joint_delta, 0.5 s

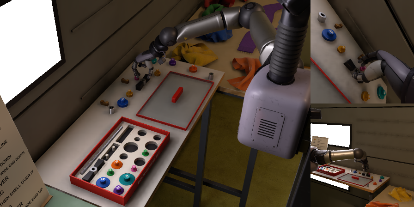R joints 109 59 55 93 80 38 -148, 579 -248 53, -1 0 -100, 99 16 -1, 30, tips 13 18 105, 20 60 106, 5 60 105, -9 33 56. Torso joints 810. Base. Camera -40 882 914, 35 -71 -61, -89 -45 0

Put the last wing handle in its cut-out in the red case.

R489491497474501488500501t500500500i500500500m500500500r500500499 B500500500
